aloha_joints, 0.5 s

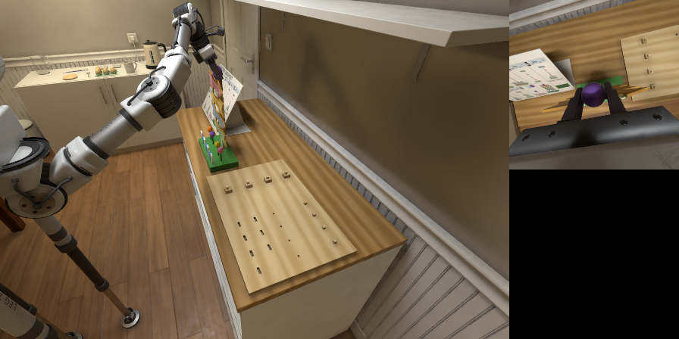R joints -11 113 -77 55 79 -104 -117, 789 392 1195, 41 0 -91, 0 -100 1, 37. Torso joints 621. Base. Camera 561 -578 1498, 29 73 -62, 93 -37 1
[-0.188, 1.972, -1.343, 0.956, 1.374, -1.810, -2.046, 0.34, 0.621, 0.000, 0.000, 0.000]

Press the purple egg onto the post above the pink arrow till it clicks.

[-0.198, 1.981, -1.341, 0.934, 1.371, -1.816, -2.060, 0.34, 0.621, 0.000, 0.000, 0.000]
